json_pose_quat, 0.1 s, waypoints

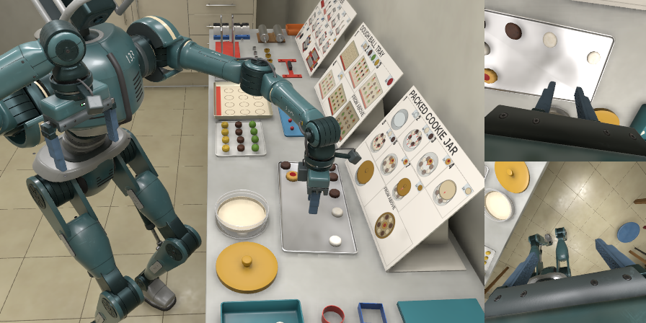R 324 -230 331, 0 0 -100, 0 -100 0, 110. L 624 154 84, 0 0 -100, 53 -85 0, 37. Base. Camera 962 -610 821, -47 65 -60, 80 60 1
{"right": {"position": [0.324, -0.230, 0.331], "rotation": [0.000, -1.000, 0.000, 0.000], "gripper": 0.110}, "left": {"position": [0.624, 0.154, 0.084], "rotation": [0.002, -0.961, -0.275, -0.002], "gripper": 0.037}, "base": [0.000, 0.000, 0.000]}

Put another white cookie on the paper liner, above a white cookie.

{"right": {"position": [0.324, -0.230, 0.330]}, "left": {"position": [0.624, 0.153, 0.084], "rotation": [0.004, -0.961, -0.277, -0.001]}, "base": [0.018, -0.003, 0.000]}
